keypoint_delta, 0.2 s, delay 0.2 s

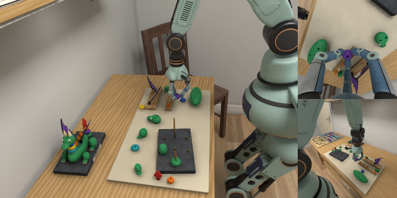R 78 583 930, 0 100 0, -99 0 11, 22, tips 0 -18 146, 17 10 146, -16 10 146. Base. Camera 684, -4 54 84, 100 8 0

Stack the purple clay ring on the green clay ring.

R488454396485501511515501489t500513494i485491492m515490491 B500500500
